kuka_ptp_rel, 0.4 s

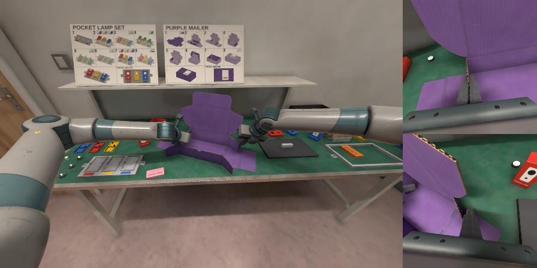R joints 104 30 -112 98 81 -47 63, 725 -70 34, 41 31 -86, 24 -94 -23, 0. L joints 90 47 -102 111 38 -56 74, 746 211 20, 74 -14 -66, -18 -98 0, 2. Torso joints 549. Base. Camera 138 16 493, 81 16 -57, 19 -98 0

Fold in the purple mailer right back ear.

R: PTP_REL {A1 -0.60, A2 -7.13, A3 1.69, A4 4.81, A5 -12.04, A6 -10.53, A7 30.89}
R: GRIP(0.2)
L: GRIP(0.0)
SET_base({forward 0.0, left -0.1, turn_left 0.05})
